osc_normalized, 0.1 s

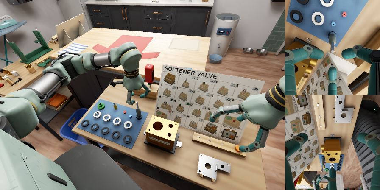R 515 -176 243, -8 26 -96, -97 20 14, 110, tips 0 -63 147, 55 31 147, -55 31 147. L 476 220 159, 0 0 -100, 22 98 0, 40, tips 0 28 133, 24 -14 132, -24 -14 132. Base. Camera 178 -125 651, 49 49 -72, 64 -76 -8

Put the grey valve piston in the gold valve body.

[0.000, 0.000, 0.000, 0.000, 0.000, 0.000, -0.54, 0.000, 0.000, 0.000, 0.000, 0.000, 0.000, 0.000, 0.000, 0.000, 0.003, -0.013, -0.042, 0.000, 0.000, 0.000, 0.44, 0.000, 0.000, 0.000, 0.000, 0.000, 0.000, 0.000, 0.000, 0.000, 0.000, 0.000, 0.000]
